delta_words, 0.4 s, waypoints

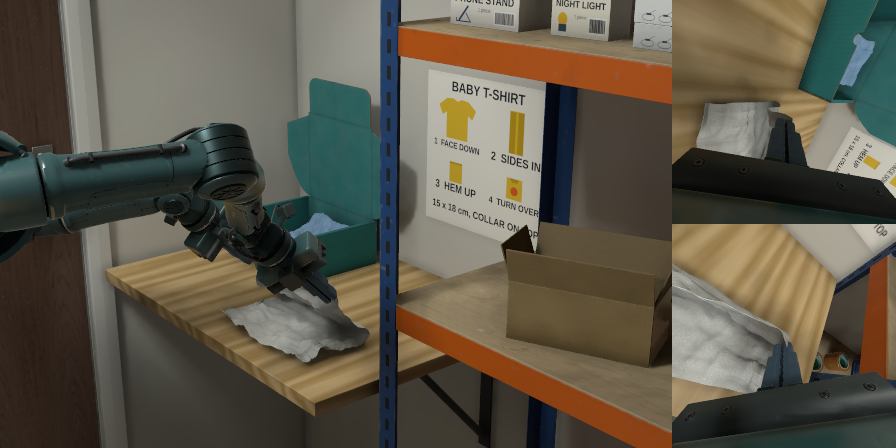R -21 648 1585, 60 72 35, 80 -56 -22, 2. L -175 649 1779, 54 72 43, 54 -69 48, 2. Base. Camera 754, 0 31 95, 100 1 0

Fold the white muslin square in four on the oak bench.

R left 15 down 20 near 16 tipnear 1 tipleft 1 close 2 L left 16 down 20 near 15 tipnear 1 tipleft 1 close 2
